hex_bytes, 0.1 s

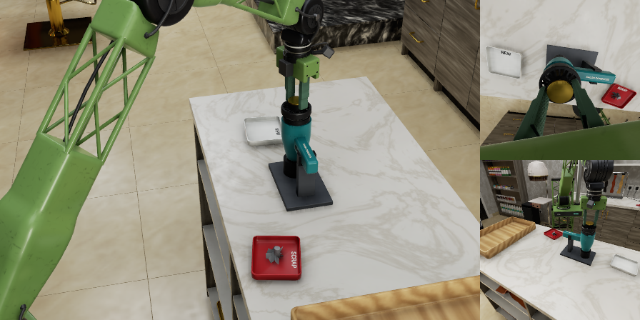R 118 837 1440, 0 100 0, 56 0 -83, 41. Base. Camera 1057, -2 57 82, 100 3 0

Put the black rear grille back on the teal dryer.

800800818800800800B28800800800
